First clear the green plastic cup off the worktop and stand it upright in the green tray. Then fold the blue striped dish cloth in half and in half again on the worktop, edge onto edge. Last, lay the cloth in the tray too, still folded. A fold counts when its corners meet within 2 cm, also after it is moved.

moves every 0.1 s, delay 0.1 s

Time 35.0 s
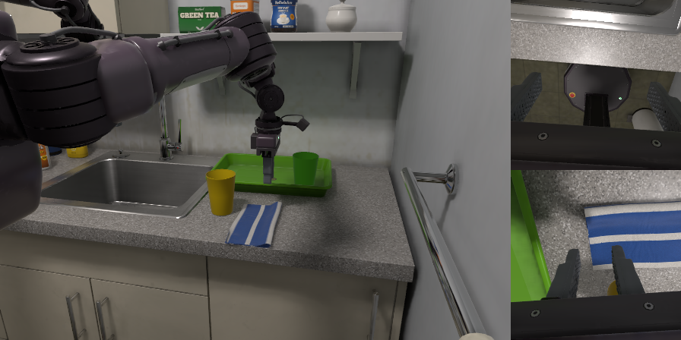C519 R504594486500600500483500401032e490507414 L401550475500600500597500478110e334468439

R490527502
R494521500500501500500
R495517500
R497514500
R498512498
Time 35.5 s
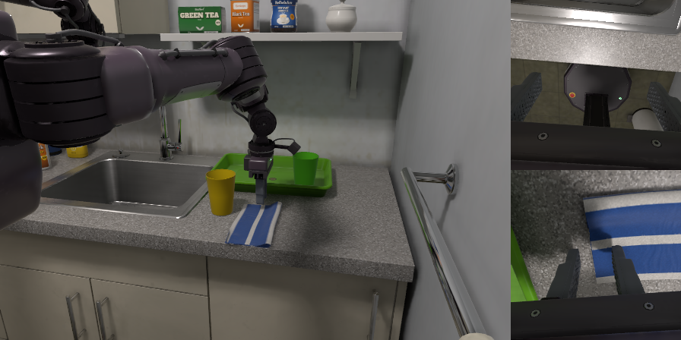C519 R500608488500600500482500402032e487515417 L401550474500600500597500478110e334468439

R498506497
hold
R499501498
R499501498
hold
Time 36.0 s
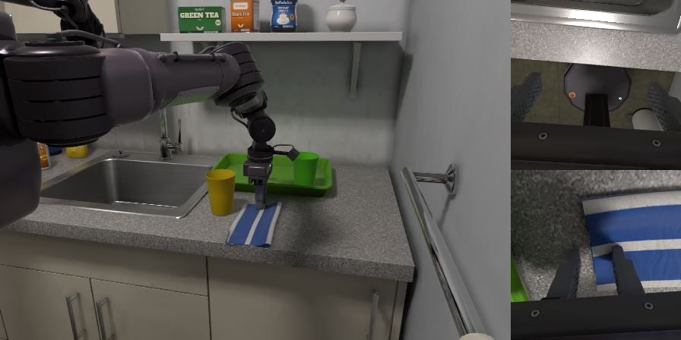C519 R500610488500600500482500402032e486516417 L400550474500600500597500478110e334468439

hold
hold
R499502498
hold
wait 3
R499501497501500500491
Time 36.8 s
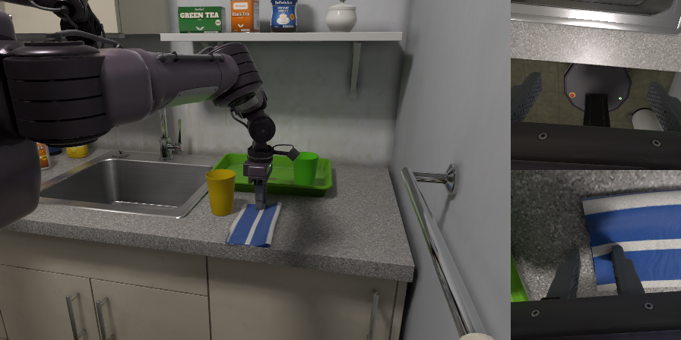C519 R500610488500600500482500402032e486516417 L400550474500600500597500478110e334468439

hold
R499501496500500500482
R498501494
R498501492500500499468
R498501492
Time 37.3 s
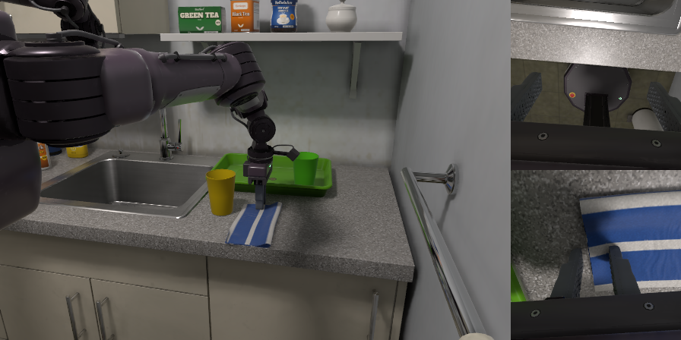C519 R500610486500600500482500402012e488515416 L400550474500600500597500478110e334468439

R498502492
R498502493
hold
R499502496
hold
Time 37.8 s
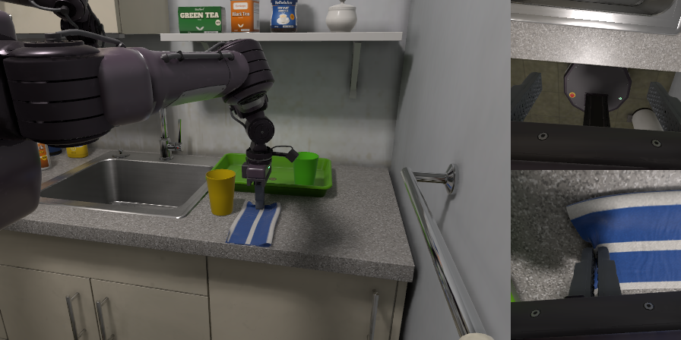C519 R499610484501600501482501402004e491514414 L400550474500600500597500478110e334468439

hold
R500501503
R502499510
R503497516500500501500
R502493515
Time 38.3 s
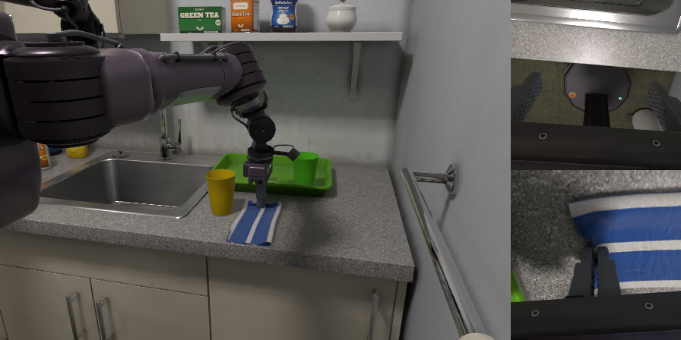C519 R501610489499600500482500402004e484517419 L401550474500600500597500478110e334468439

R498487501501500499500
R496483486503500499500
R497479476505500500500
R496478472506500499500
R494478473508500499500
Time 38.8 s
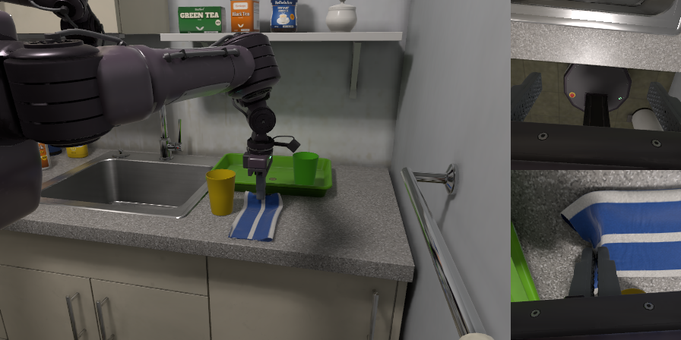C519 R500601483501600507482507402004e499510407 L401550474500600500597500478110e334468439

R493478475510500499500
R492480475511499498500
R492484472512499498500
R493489470514500498500
R494495467514500498500
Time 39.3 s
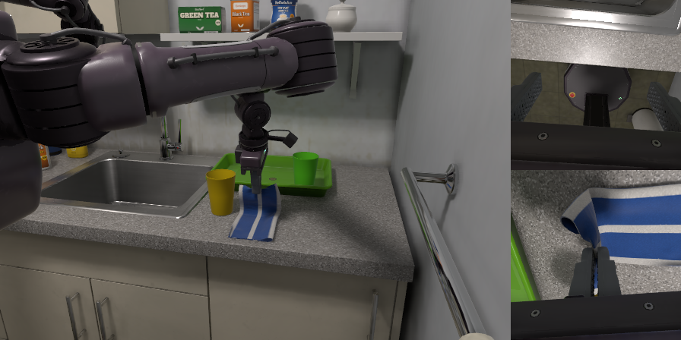C519 R497591466506595531483532407003e515508379 L400550475500600500597500478110e334468439

R493502468514500498500
R492508469512500498500
R492512471510499498500
R493514474508499498500
R495515476506500499500
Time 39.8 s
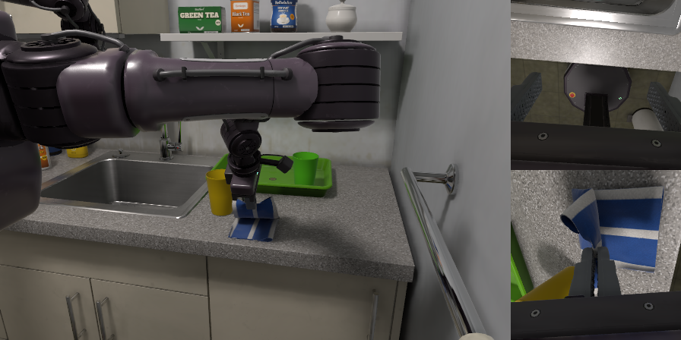C519 R494596452509587548485549414003e519514353 L401550474500600500597500478110e334469439

R496514480504500500500
R496513483502500500500
R496511486
R497507490501500500500
hold
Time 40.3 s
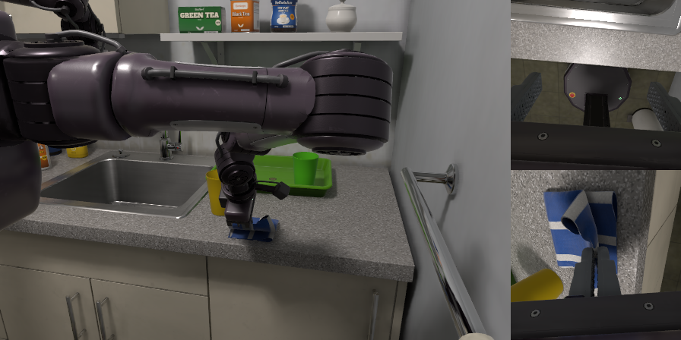C519 R492603444509585552485553416003e519516344 L401550474500600500597500478110e334469439

R499500499
hold
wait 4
R499499500
hold
hold
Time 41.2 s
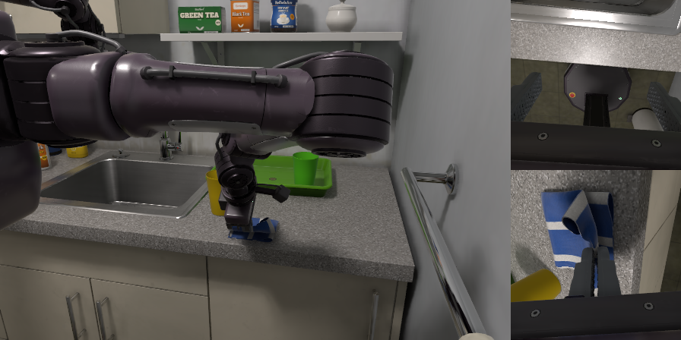C519 R492603444509585552485553416003e519516344 L401550474500600500597500478110e334469439

hold
R500502502
R500505505
R500506506
R500505505500500499515
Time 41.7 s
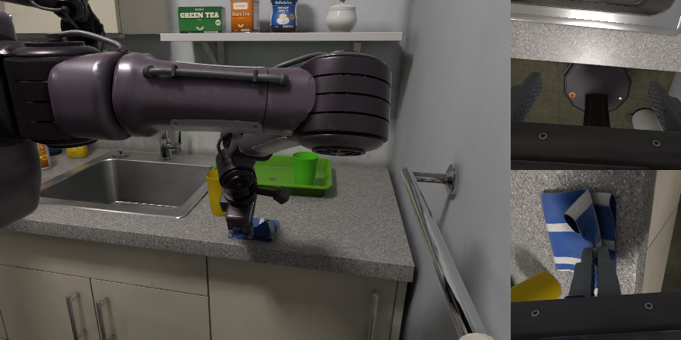C519 R493605446509585552485553416003e519517347 L401550474500600500597500478110e334469439

hold
hold
R499499499
hold
hold
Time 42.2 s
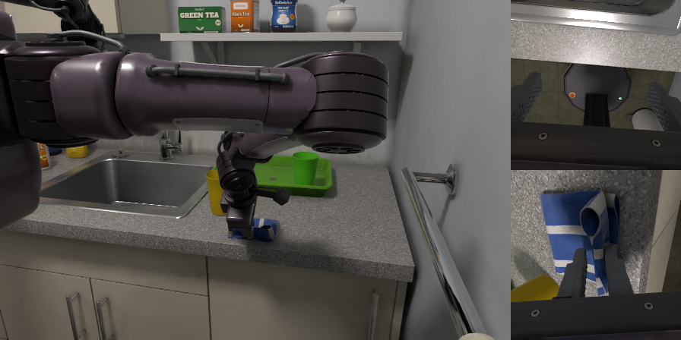C519 R493606447509585552485553416018e519517348 L401550474500600500597500478110e334469439

R499498499
R498490496
R497482493500498500536
R497478495498493499500
R498478498496488497500
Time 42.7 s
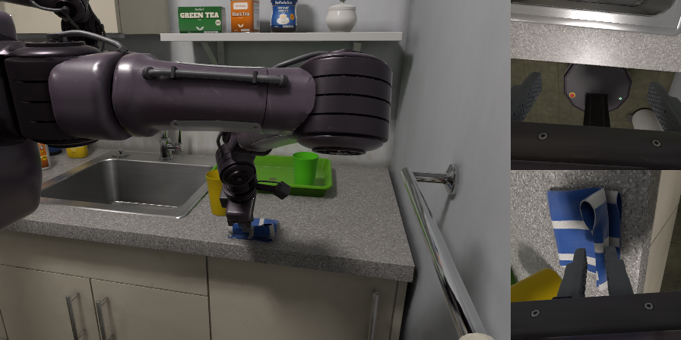C519 R492600445507586551489552415018e519516344 L401550474500600500597500478110e334469439

R499482502495485496500
R499487504494484496500
R499489505494483496500
R499489505494483496500
R499489505495482496500
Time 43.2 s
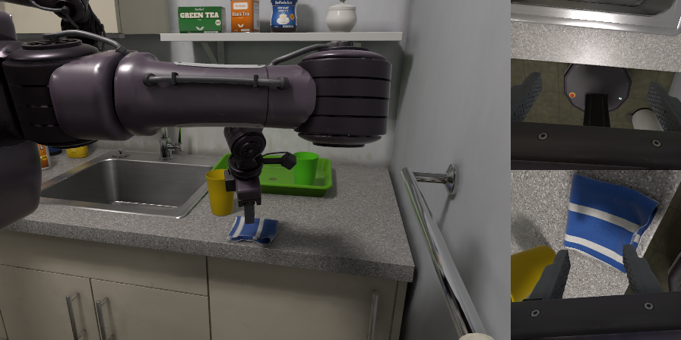C519 R492593447499590543520542411054e519515349 L401550475500600500597500478110e334469440

R499491504495483496500
R499492504494483496500
R499493505494483496500e499491522
R499495506494483496500e499491523
R500496505494483495500e498493524
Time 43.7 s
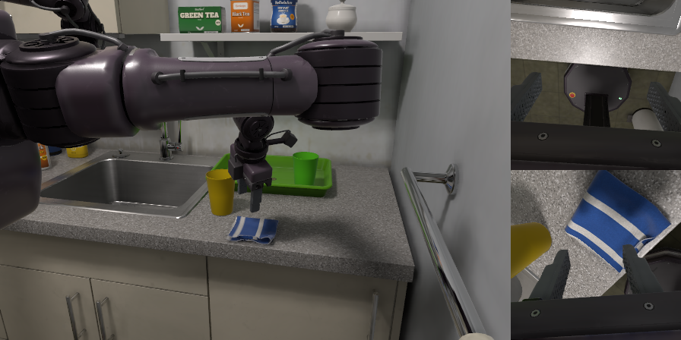C519 R493589450493595531551530420054e519511359 L401550474500600500597500478110e334469440

R500498505495483495500e497493523
R500498505495483496500
R500499504494483496500
R500499505494483496500
R500499506495483496500
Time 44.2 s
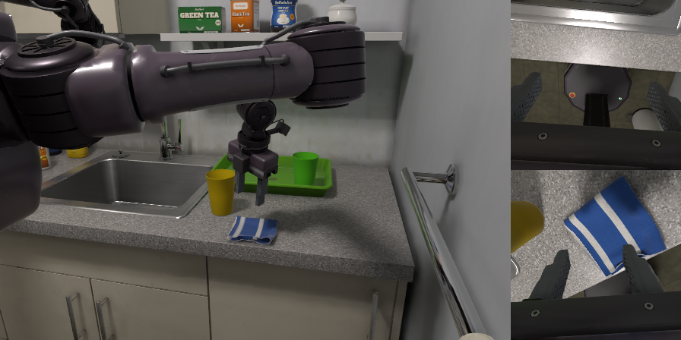C519 R493588454493598518577517439054e517508371 L401550474500600500597500478110e334469439

R501499505495483496500
R501499505494483496500
R500499505494483496500e489488527
R500499505495483496500e488485525
R501499505495484495500e488487523
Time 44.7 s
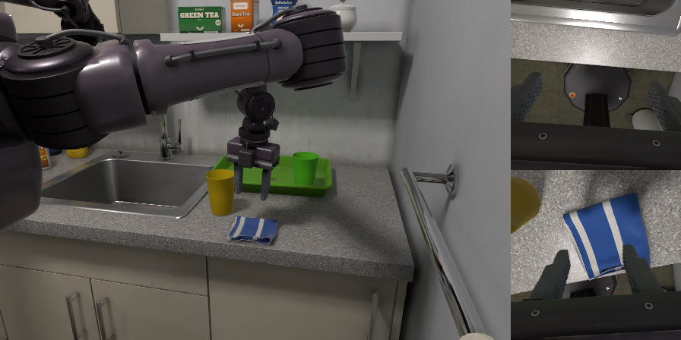C519 R494589457496600506594506466054e513502383 L401550475500600500597500478110e334469439

R501499504495486496500
R500499503496489497500
R500499501498494498500
hold
R499499498
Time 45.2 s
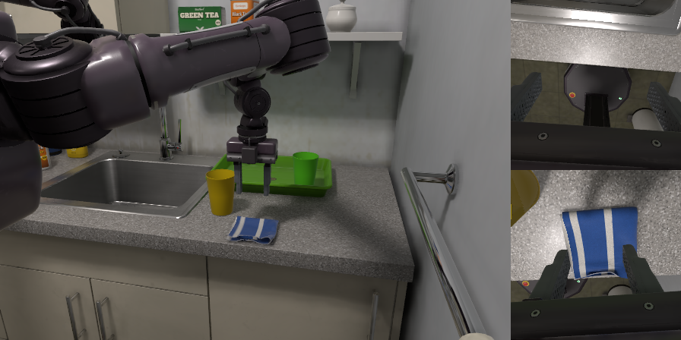C519 R495589459500600499598500482054e509500389 L401550475500600500597500478110e334469439

hold
hold
hold
R498500497501505501470
R498502495501511501500
R498503492501515501500
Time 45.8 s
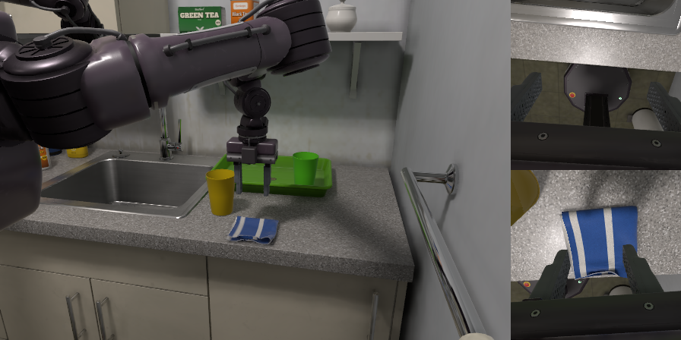C519 R495589458499600500597501477054e510501387 L401550475500600500597500478110e334469439

R497503491502517501500
R497504492502518501500
R498504492502518501500
R498504492502518501500
R497504491502517501500
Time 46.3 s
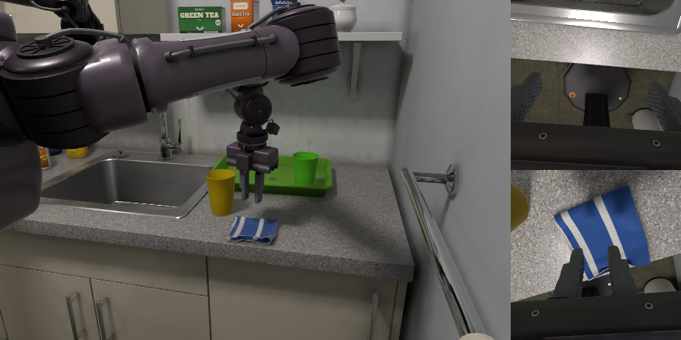C519 R494591454498600504584504446024e514504381 L401550474500600500597500478110e334469439

R497504491502517501500
R497503492502518502500
R498503492502518502500
R498504491502518501500
R498504492502518501500
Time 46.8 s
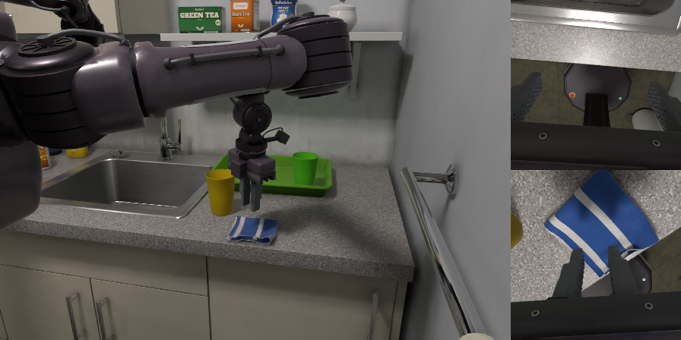C519 R494594450497600509561508421024e516507375 L401550474500600500597500478110e334469439

R498504492502518501500
R498504491501518501500e502500493
R498503491501518501500
R498503492502518501500
R498504492502517501500
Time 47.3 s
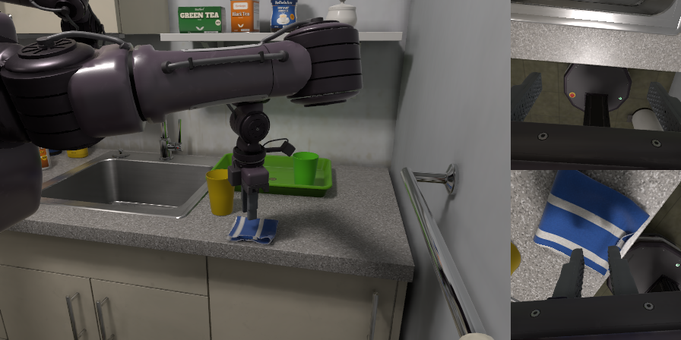C519 R493597446499599512530512405024e518509369 L401550474500600500597500478110e334469439

R498505491502517501500
R498506491502518502500
R498508491502518501500
R498510491502517501500
R498510491501515501500
